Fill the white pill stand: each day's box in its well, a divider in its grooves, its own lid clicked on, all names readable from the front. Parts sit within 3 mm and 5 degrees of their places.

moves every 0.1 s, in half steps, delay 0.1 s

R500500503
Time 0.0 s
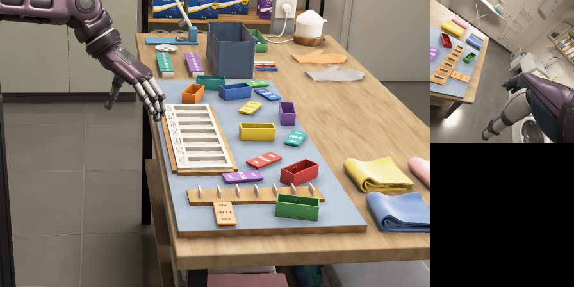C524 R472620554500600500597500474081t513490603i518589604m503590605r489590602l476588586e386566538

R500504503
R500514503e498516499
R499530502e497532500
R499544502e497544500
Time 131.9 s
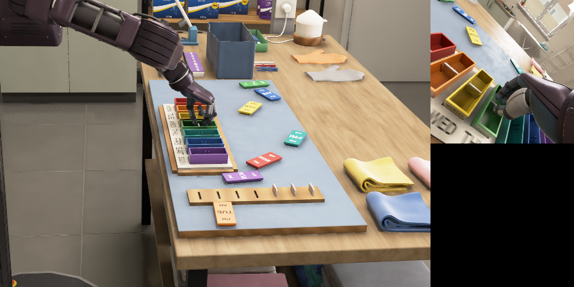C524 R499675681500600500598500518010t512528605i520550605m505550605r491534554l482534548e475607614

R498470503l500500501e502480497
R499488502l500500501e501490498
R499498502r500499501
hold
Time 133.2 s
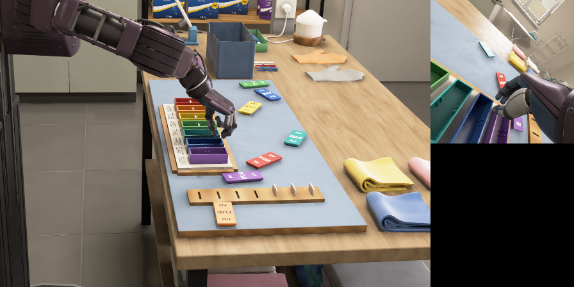C524 R513670645500600500600500503010t512528605i520550605m505550605r492533556l482533550e479602581

B520469465
B512482480
hold
hold
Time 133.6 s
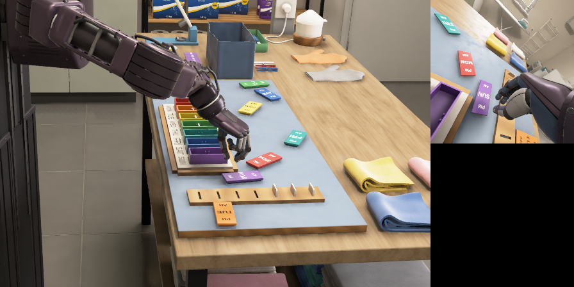C524 R520671618500600500600500492010t512528605i520550605m505550605r492533556l482533550e479602559

hold
hold
hold
hold
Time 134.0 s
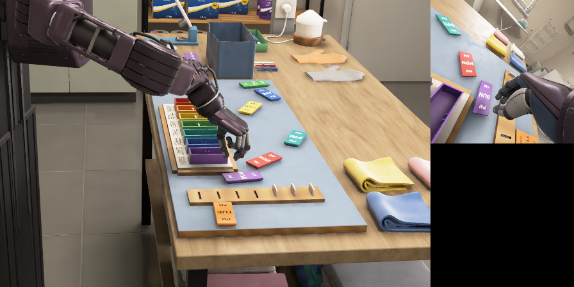C524 R519670620500600500600500492010t512528605i520550605m505550605r492533556l482533550e479602559

hold
hold
R512500494500496500500t500498500i500502500m500502500
R530500483500492500500
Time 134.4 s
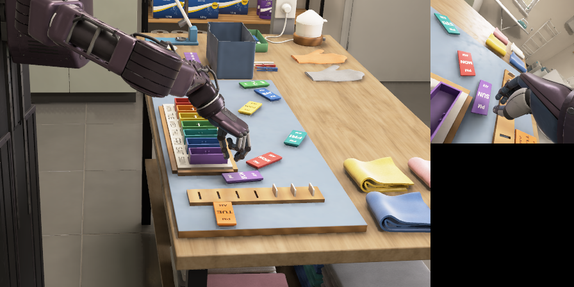C524 R519670619500600500600500492010t512528605i520550605m505550605r492533556l482533550e479602559

R554500468500486500500i500502500
R573502460500478500500
R582510454500476500500e496484492
R582516454500476497500e505488504
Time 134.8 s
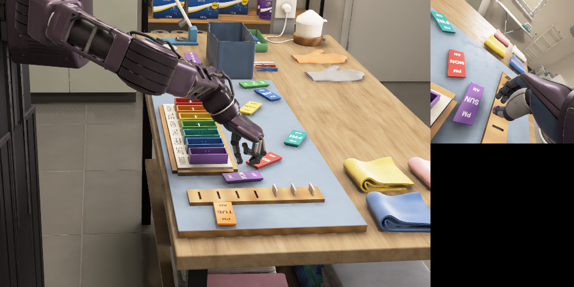C524 R529671613499600500600501502014t512526605i520552605m505552605r492533556l482533550e478600557

R564518465500482497500
R544518475500488497500
R521510488501494498500
R507504498
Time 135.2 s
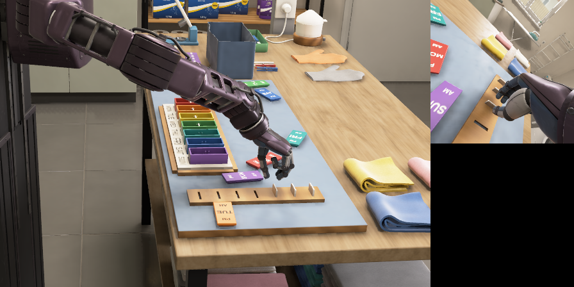C524 R544675605500600500599500516014t512526605i520552605m505552605r492533556l482533550e479599558

hold
hold
hold
hold
R499510504
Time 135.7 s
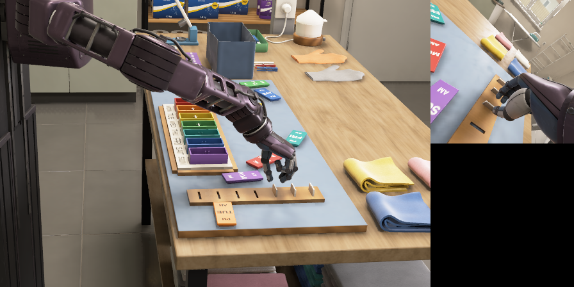C524 R544675605500600500599500516014t512526605i520552605m505552605r492533556l482533550e479599558

R501520506499498502500
R501524506
R499520504
R498518503
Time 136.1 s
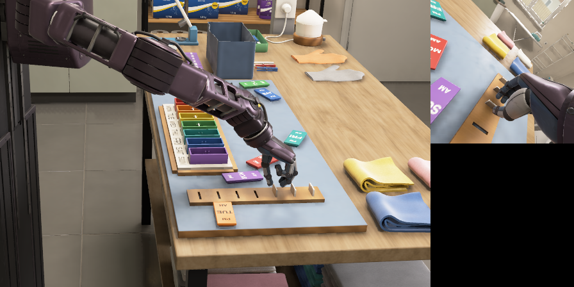C524 R544679605499600500599501517014t512526605i520552605m505552605r492533556l482533550e480601559

R497516500
R499510502
hold
hold
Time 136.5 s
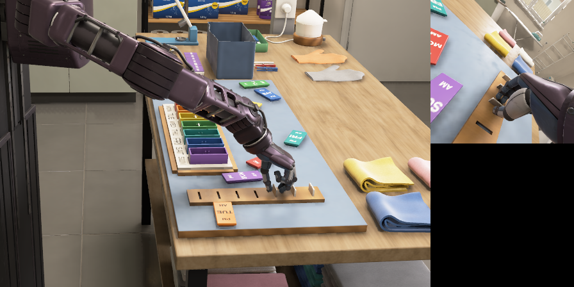C524 R544682605500600500599501517014t512526605i520552605m505552605r492533556l482533550e480604560

Rt501506500i500495500m500495500
hold
Rt500506500i500494500m500495500
Rt500506500i500494500m500495500
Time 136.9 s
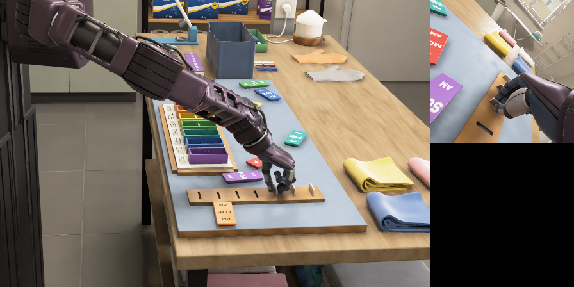C524 R544682605500600500599500517005t513531605i520548606m505548605r492533556l482533550e480604560

Rt500506500i500494500m500495500
Rt500503499i500497499m500499499
Rt501508497i499497498m500498498r500501498l500500499
Rt501509496i499497498r500500497l500500498
